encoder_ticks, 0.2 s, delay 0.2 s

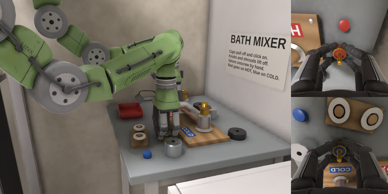R joints -26 -24 51 77 133 131 69, 391 -42 18, 0 1 -100, 0 100 1, 5, tips 19 -10 145, 18 11 146, -18 11 146, -18 -11 145. L joints 5 1 35 67 47 -130 -47, 516 234 18, 0 0 -100, -1 100 0, 6, tips 19 11 146, 18 -11 146, -18 -10 145, -18 10 146. Torso joints 733. Base. Camera 178 -641 341, 24 92 -30, 97 -25 -2
1749,1778,2626,2921,3560,3534,2831,5,19,-10,145,18,11,146,-18,11,146,-18,-11,145,2100,2058,2448,2810,2577,574,1508,6,19,11,146,18,-11,146,-18,-10,145,-18,10,146,733,0,0,2048

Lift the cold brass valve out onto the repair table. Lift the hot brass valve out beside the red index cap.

1749,1778,2626,2921,3560,3535,2831,7,19,-12,146,18,12,146,-18,12,146,-18,-12,145,2100,2058,2448,2810,2577,574,1508,9,19,12,146,18,-13,146,-18,-11,146,-18,11,146,733,0,0,2048
